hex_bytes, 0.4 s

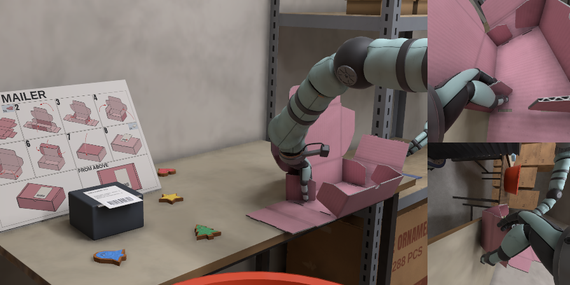R 517 376 1429, -66 71 24, -41 -8 -91, 66, tips 13 0 104, 18 79 105, 4 78 105. L 225 455 1276, 10 99 -12, -29 -8 -95, 0, tips 15 -32 104, 21 -42 105, 3 -42 103. Base. Camera 471, 0 25 97, 100 -1 0

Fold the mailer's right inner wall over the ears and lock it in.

7D383280F7D885D8CE2E280080080080080080080080D8007F97FB803800800800FFF800800800800800800800800800800800800
